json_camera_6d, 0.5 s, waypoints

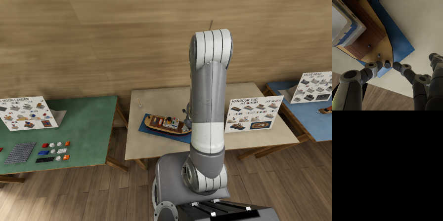R 186 138 916, 5 54 84, 86 -45 24, 24, tips 0 -25 176, 30 105 171, 0 23 178, -30 105 171. Base. Camera 926, 0 -57 -82
{"arm": {"position": [0.186, 0.138, 0.916], "rotation": [-0.506, -0.710, 0.489, 0.861, -0.450, 0.236], "gripper": 0.024, "thumb": [0.000, -0.025, 0.176], "index": [0.030, 0.105, 0.171], "middle": [0.000, 0.023, 0.178], "ring": [-0.030, 0.105, 0.171]}, "base": [0.000, 0.000, 0.000]}

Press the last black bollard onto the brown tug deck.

{"arm": {"position": [0.196, 0.125, 0.897], "rotation": [-0.521, -0.701, 0.487, 0.852, -0.467, 0.239], "gripper": 0.032, "thumb": [0.000, -0.029, 0.176], "index": [0.030, 0.123, 0.158], "middle": [0.000, 0.027, 0.178], "ring": [-0.030, 0.124, 0.158]}, "base": [0.000, 0.000, 0.000]}
